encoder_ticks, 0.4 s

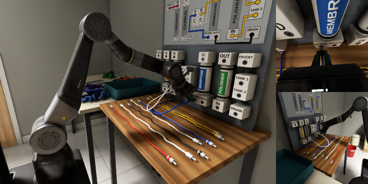R joints 2 35 75 3 28 -4, 733 -81 891, 67 0 -74, 0 -100 0, 12. Torso joints 274. Base. Camera 96 -628 1171, 47 83 -29, 87 -50 -1
2067,2449,2904,2078,2361,2007,12,274,0,0,2048

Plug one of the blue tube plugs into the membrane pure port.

2067,2466,2882,2076,2358,2009,0,273,0,0,2048
